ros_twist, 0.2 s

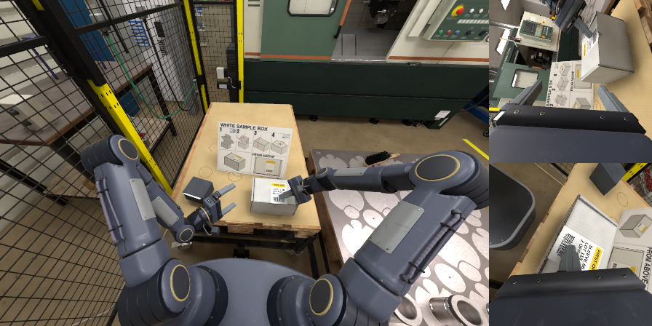R 457 -135 281, 7 63 -78, 79 44 43, 0. L 397 88 349, 72 -68 -13, -17 0 -98, 110. Base. Head 5 48. Camera 51 7 952, 66 6 -75, 9 -100 0

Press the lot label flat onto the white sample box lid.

right_twist: {linear: {x: -0.006, y: -0.014, z: 0.130}, angular: {x: 0.00, y: -0.01, z: 0.01}}
right_gripper: {position: 0.040}
left_twist: {linear: {x: 0.000, y: 0.000, z: 0.000}, angular: {x: 0.00, y: 0.00, z: 0.00}}
left_gripper: {position: 0.110}
cmd_vel: {linear: {x: 0.000, y: 0.000}, angular: {z: 0.00}}
head: {pan: 0.00, tilt: 0.00}
